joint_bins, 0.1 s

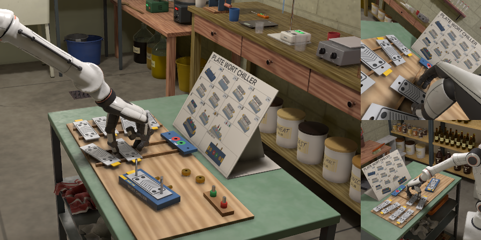R joints 16 12 116 -2 18 -8, 633 -143 42, -2 1 -100, 96 -26 -2, 57, tips 21 27 177, 34 105 178, 9 106 178, -14 58 94, -30 56 85. Torso joints 459. Base. Camera -363 -1322 806, 66 63 -40, 70 -72 3

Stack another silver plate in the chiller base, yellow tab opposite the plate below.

128 129 128 129 126 128 108 128 128 128 128 128 128 128 128 128 128 128 128 128 128 128 128 128 128 128
